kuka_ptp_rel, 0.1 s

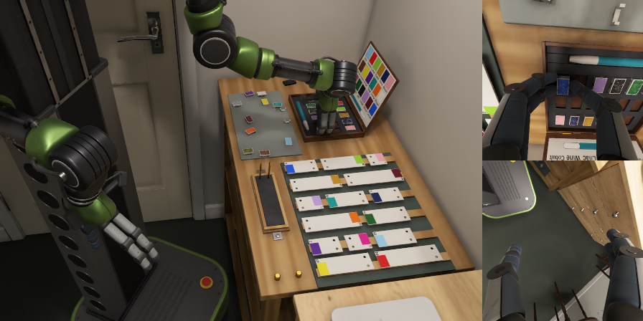R joints 7 -49 141 -1 -111 -2, 180 -233 1024, 36 -4 -93, 93 -9 36, 126, tips 0 -75 146, 12 74 147, -12 74 147. L joints 26 6 71 -40 -82 -79, 407 460 853, 0 0 -100, -48 87 0, 17, tips 0 18 145, 12 -16 147, -12 -16 147. Torso joints 818. Base. Camera 536 -556 1708, -25 65 -71, 93 38 2

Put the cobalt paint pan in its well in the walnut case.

L: PTP_REL {A1 -0.03, A2 -0.29, A3 1.01, A4 0.07, A5 -0.57, A6 -0.44}
L: GRIP(21.7)
L: SET_index({index_x 0.0, index_y -1.2, index_z 0.1})
